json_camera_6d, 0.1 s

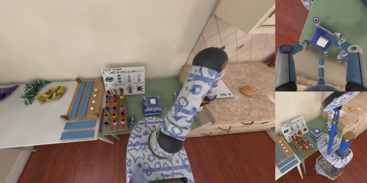R 431 163 762, 0 57 82, -8 -82 56, 68, tips 0 -42 146, 37 21 146, -37 21 146. Base. Camera 867, 0 -57 -82
{"arm": {"position": [0.431, 0.163, 0.762], "rotation": [-0.997, 0.069, -0.046, -0.083, -0.821, 0.565], "gripper": 0.068, "thumb": [0.000, -0.042, 0.146], "index": [0.037, 0.021, 0.146], "middle": [-0.037, 0.021, 0.146]}, "base": [0.000, 0.000, 0.000]}

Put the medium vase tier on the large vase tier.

{"arm": {"position": [0.433, 0.172, 0.787], "rotation": [-0.996, 0.074, -0.057, -0.093, -0.820, 0.564], "gripper": 0.059, "thumb": [0.000, -0.038, 0.146], "index": [0.033, 0.019, 0.146], "middle": [-0.033, 0.018, 0.146]}, "base": [0.000, 0.000, 0.000]}
